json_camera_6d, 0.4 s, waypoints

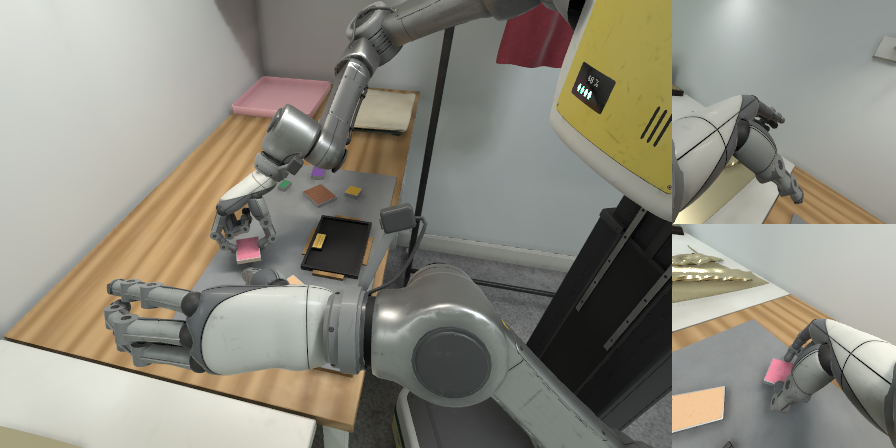R -166 47 711, 7 93 35, -98 13 -13, 21, tips 15 24 123, 17 76 124, 7 48 71, -11 46 63. L -134 56 359, -66 -13 74, 75 -13 65, 104, tips 9 10 133, 25 -112 135, 7 -113 135, -11 -113 131. Base. Camera 555, -1 -75 -66
{"right": {"position": [-0.166, 0.047, 0.711], "rotation": [0.167, 0.334, -0.928, -0.983, 0.128, -0.131], "gripper": 0.021, "thumb": [0.015, 0.024, 0.123], "index": [0.017, 0.076, 0.124], "middle": [0.007, 0.048, 0.071], "ring": [-0.011, 0.046, 0.063]}, "left": {"position": [-0.134, 0.056, 0.359], "rotation": [-0.014, -0.984, -0.179, 0.751, -0.129, 0.648], "gripper": 0.104, "thumb": [0.009, 0.010, 0.133], "index": [0.025, -0.112, 0.135], "middle": [0.007, -0.113, 0.135], "ring": [-0.011, -0.113, 0.131]}, "base": [0.000, 0.000, 0.000]}

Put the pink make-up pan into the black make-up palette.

{"right": {"position": [-0.112, 0.046, 0.711], "rotation": [0.593, 0.190, -0.783, -0.766, 0.433, -0.475], "gripper": 0.006, "thumb": [0.015, 0.032, 0.121], "index": [0.018, 0.068, 0.122], "middle": [0.007, 0.049, 0.069], "ring": [-0.011, 0.046, 0.062]}, "left": {"position": [-0.134, 0.056, 0.360], "rotation": [-0.013, -0.984, -0.180, 0.750, -0.129, 0.648], "gripper": 0.104, "thumb": [0.009, 0.010, 0.133], "index": [0.025, -0.112, 0.135], "middle": [0.007, -0.113, 0.135], "ring": [-0.011, -0.113, 0.131]}, "base": [0.000, 0.000, 0.000]}
